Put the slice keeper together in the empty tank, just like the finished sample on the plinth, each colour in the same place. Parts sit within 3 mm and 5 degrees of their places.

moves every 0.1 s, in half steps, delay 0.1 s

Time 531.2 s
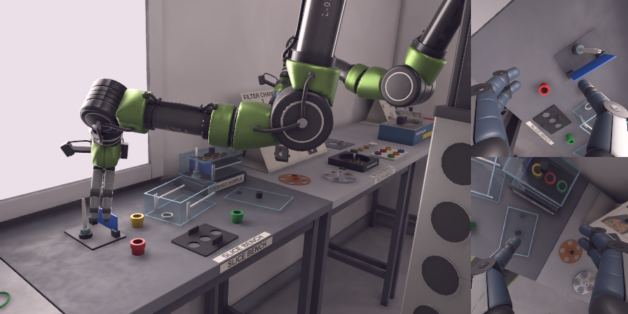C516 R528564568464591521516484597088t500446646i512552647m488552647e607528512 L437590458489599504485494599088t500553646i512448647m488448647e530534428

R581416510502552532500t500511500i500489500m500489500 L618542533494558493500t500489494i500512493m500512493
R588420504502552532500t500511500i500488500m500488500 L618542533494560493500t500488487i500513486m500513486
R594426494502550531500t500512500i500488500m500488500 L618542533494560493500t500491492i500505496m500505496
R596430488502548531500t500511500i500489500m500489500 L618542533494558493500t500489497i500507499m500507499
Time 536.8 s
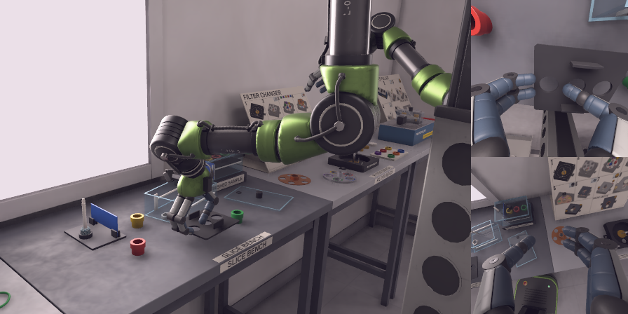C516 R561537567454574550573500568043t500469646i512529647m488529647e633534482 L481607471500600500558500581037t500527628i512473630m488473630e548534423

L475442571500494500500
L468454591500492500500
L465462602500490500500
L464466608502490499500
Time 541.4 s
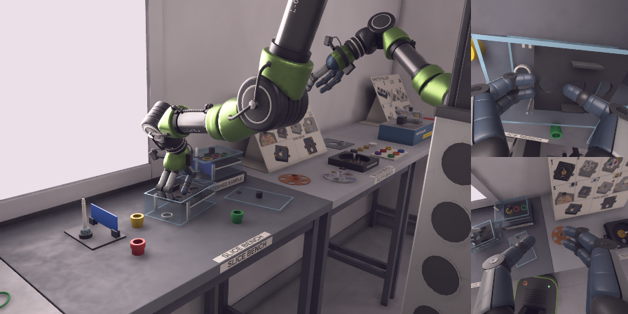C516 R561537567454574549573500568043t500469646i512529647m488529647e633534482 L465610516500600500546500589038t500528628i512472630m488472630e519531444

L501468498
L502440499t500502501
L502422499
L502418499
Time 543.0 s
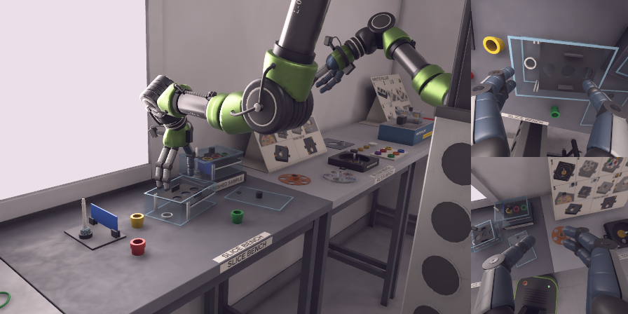C516 R561537567454574549573500568043t500469646i512529647m488529647e633534482 L465594516500600500546500589117t500567646i512433647m488433647e521531442

Lt500505499
Li500499500m500499500
L501496498
L499486490501502502500t500501500
L499474480503504505500t500496500i500504500m500504500
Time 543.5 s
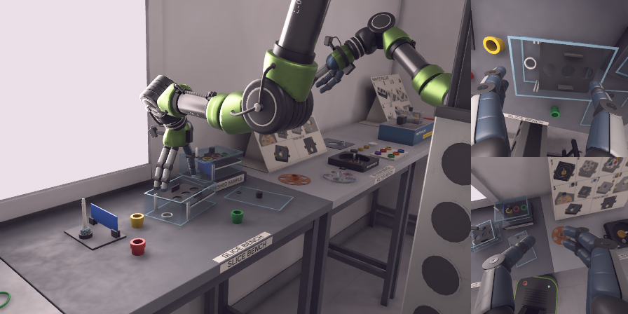C516 R561537567454574549573500568043t500469646i512529647m488529647e633534482 L465594516500600500546500589126t500574646i512426647m488426647e521531442

L493476458505508511500t500488500i500512500m500512500
L488486439506510517500
L484500422508514523500t500489499i500510499m500510499
L484508413509516527500t500489499i500510499m500510499
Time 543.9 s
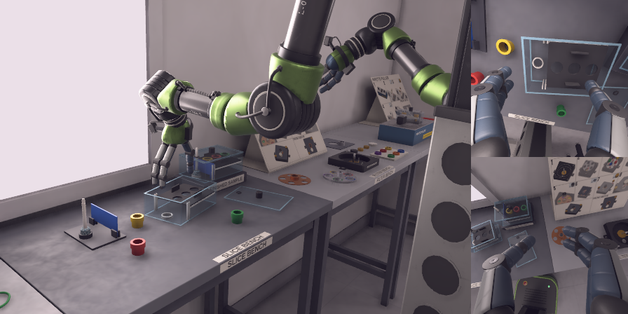C516 R560537567454574549573500568043t500469646i512529647m488529647e633534482 L464591510494600502549501587112t500565646i512436647m488436647e525533438

L482512408509516529500t500488500i500511500m500511500
L482514406509516529500t500488500i500512500m500512500
L480514406509516529500t500487500i500512500m500512500
L480514406509518529500t500488500i500512500m500512500
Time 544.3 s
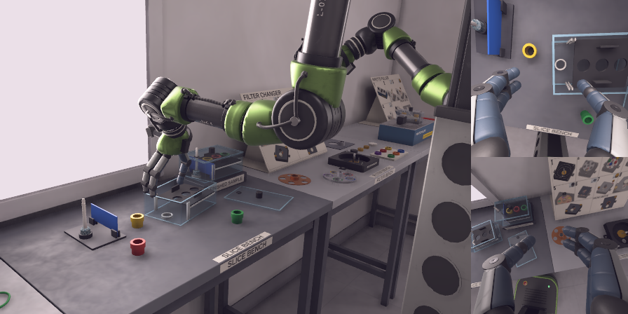C516 R561537567454574549573500568043t500469646i512529647m488529647e633534482 L460593495479597510557504582087t500552645i512448647m488448647e535534429

L480514406508518529500t500488500i500512500m500512500
L479514404508516529500t500488500i500512500m500512500
L482516406509516529500t500490500i500512500m500512500
L483518409509516527500t500496500i500503500m500503500
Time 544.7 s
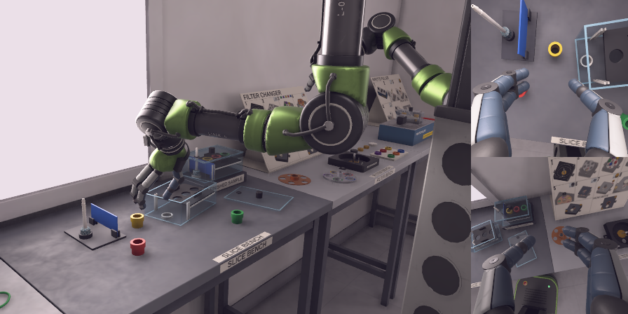C516 R561537567454574549573500568043t500469646i512529647m488529647e633534482 L456595478464592518564510576058t500537645i512462647m488462647e545534425

L483520418507514525500t500498500i500502500m500502500
L484526430506512521500t500497500i500502500m500502500
L489534449504508515500t500492498i500507499m500507499
L494538469503506510500t500499500i500501500m500501500
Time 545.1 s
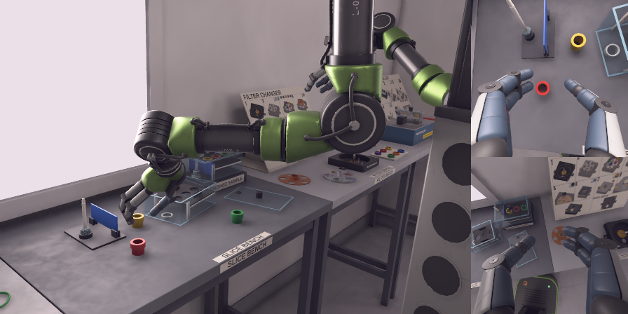C516 R561537567454574549573500568043t500469646i512529647m488529647e633534482 L452600463452583528569516570046t500531645i512468647m488468647e550533426

L498530484t500494499i500505499m500505499
Lt500503501i500500501m500499500
L501504498
hold
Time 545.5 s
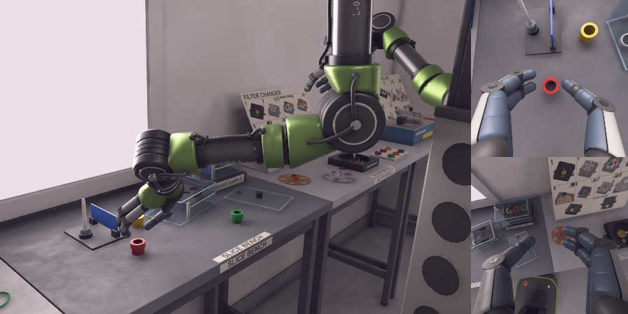C516 R560537567454574549573500568043t500469646i512529647m488529647e633534482 L451604460450582529570518569039t500528645i512471647m488472646e550533426

hold
L502510499503498497500i500500499
L500524500505498495500
L499534498
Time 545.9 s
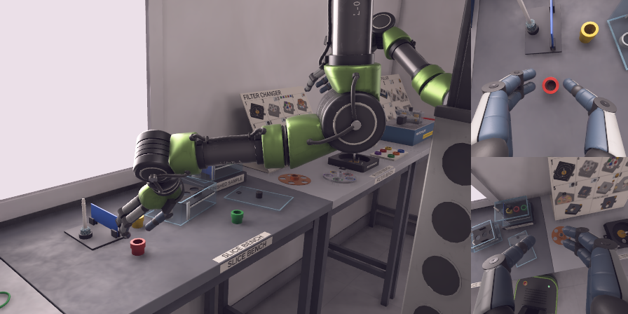C516 R561537567454574549573500568043t500469646i512529647m488529647e633534482 L451605460451582530570517569043t500530645i512471647m488471646e549534427

L499536498t500496500i500504500m500504500
L501526498t500488500i500511500m500511500
L502514499i500511500m500511500
Lt500497499i500502500m500502500
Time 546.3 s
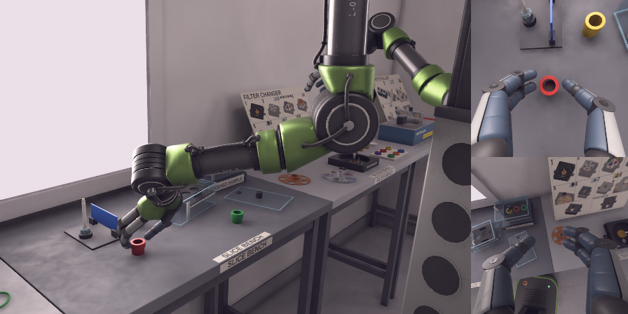C516 R560537567454574549573500568043t500469646i512529647m488529647e633534482 L451611460452582530570515570036t500527646i512474646m488474646e547534427

L502502499t500496498i500502499m500503499
Lt500493497i500503499m500507498
Li500505498
Lt500492498i500505499m500509498
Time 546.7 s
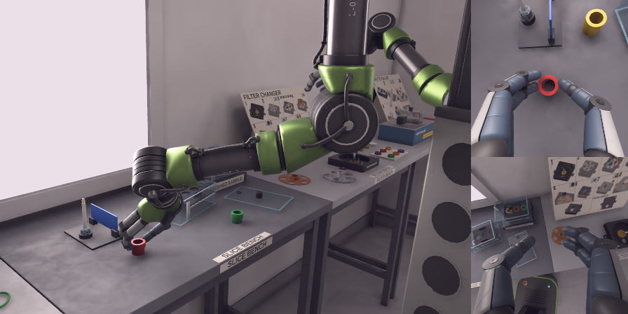C516 R561537567454574549573500568043t500469646i512529647m488529647e633534482 L451611460452582530570515570026t500521645i512480646m488476646e547534427

Li500504499m500510497
hold
L502492499m500511497
L502460501
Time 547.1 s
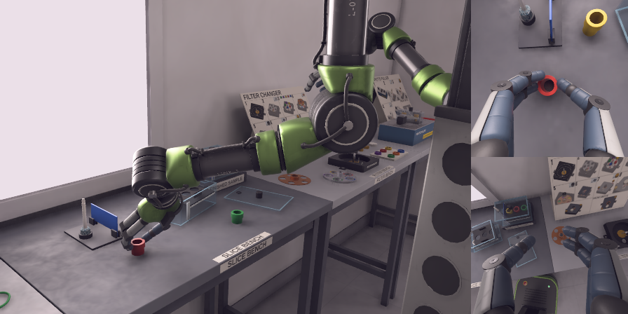C516 R561537567454574549573500568043t500469646i512529647m488529647e633534482 L451611460452582530570515570022t500520644i512485645m488476647e547534427

L504426509
L511418536
L521430567
L531448595
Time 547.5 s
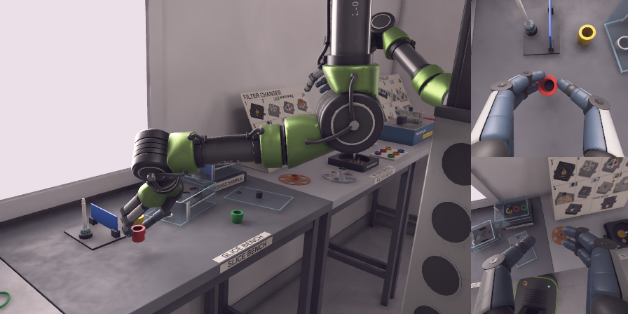C516 R560537567454574550573500568043t500469646i512529647m488529647e633534482 L452602462452583530570515570022t500520644i512485645m488476647e550533426

L535458611
L537464619501502502500
L537464620
L538464622501502502500
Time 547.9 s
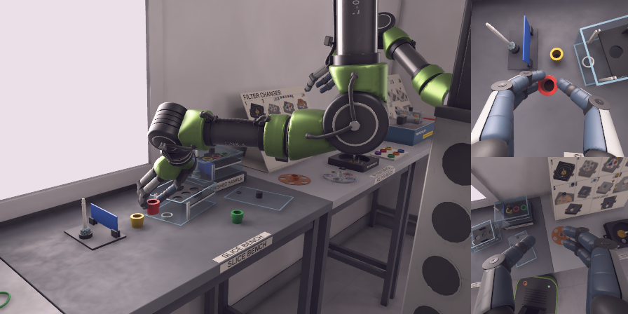C516 R561537567454574550573500568043t500469646i512529647m488529647e633534482 L457594481452583529570516570022t500520644i512485645m488476647e552533422

L538466622
L538466622501500502500
L535466621
L536470617501502502500
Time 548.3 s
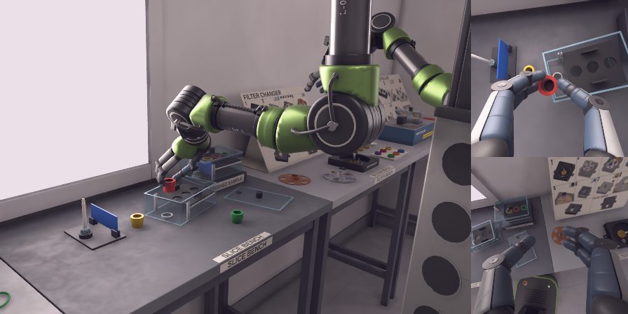C516 R561537567454574550573500568043t500469646i512529647m488529647e633534482 L463588502451582529570517569022t500520644i512485645m488476647e546534421

L532482609
L528508586
L519538559
L512568530
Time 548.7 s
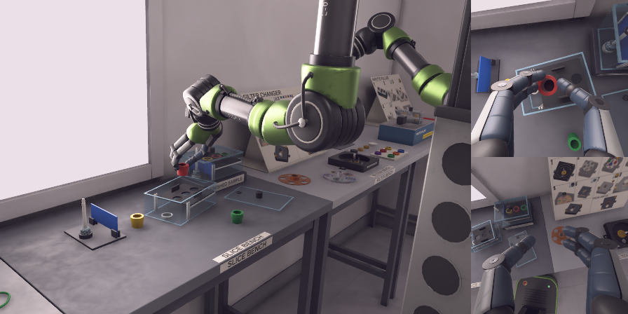C516 R561537567454574549573500568043t500469646i512529647m488529647e633534482 L469585521450582529570518569022t500520644i512485645m488476647e539534426

L505584513
L504566501
L502534499
hold
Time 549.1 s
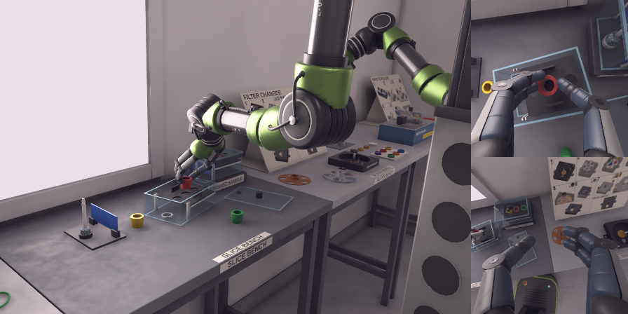C516 R561537567454574549573500568043t500469646i512529647m488529647e633534482 L470598525451582529570518569022t500520644i512485645m488476647e537534429

Lt500494499m500512497
hold
L501500498
L501504498
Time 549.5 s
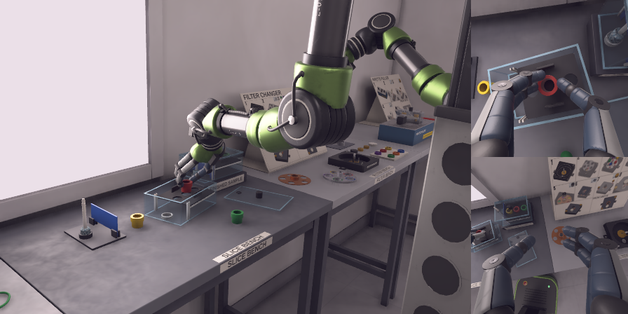C516 R561537567454574549573500568043t500469646i512529647m488529647e633534482 L470599526451582529570518569022t500520645i512485645m488477647e536534429

L501508498
L502510499
L502510499
L502510499
